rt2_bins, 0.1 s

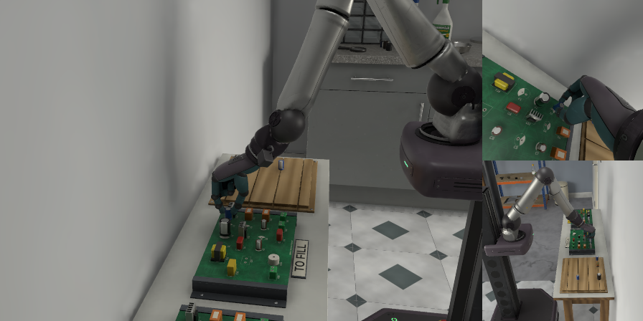R 538 165 55, 4 0 -100, 100 -2 4, 3, tips 15 35 124, 16 60 125, 7 45 63, -10 43 56, -22 42 51. Base. Camera 347 1111 586, 15 -91 -39, -99 -17 -1

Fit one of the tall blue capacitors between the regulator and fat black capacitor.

0 128 128 128 128 128 128 255 128 128 128 128 128 128 128 128 128 128 128 128 128 128 128 128 128 128
